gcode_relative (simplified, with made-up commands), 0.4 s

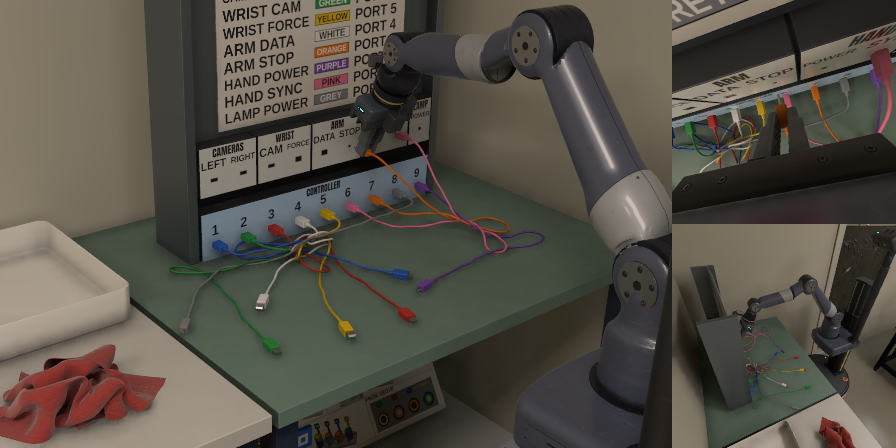R 742 -56 161, 45 0 -89, 0 -100 0, 12. Base. Camera -600 1120 795, 71 -58 -40, -63 -78 2

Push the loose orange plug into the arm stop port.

G91 G1 X2.8 Y-0.7 Z0.6 A0.0 B0.0 C0.0 S0.0
